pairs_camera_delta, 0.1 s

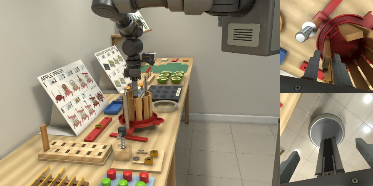R 393 -307 1175, 5 96 29, 82 -20 53, 110. L -22 -2 1233, 5 96 29, 12 28 -95, 24. Base. Camera 511, -5 -96 -29

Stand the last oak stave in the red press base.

R: position x=+0 y=+0 z=+0 | L: position x=-3 y=-29 z=-9 | base forward=+0 left=+0 turn_left=+0.0
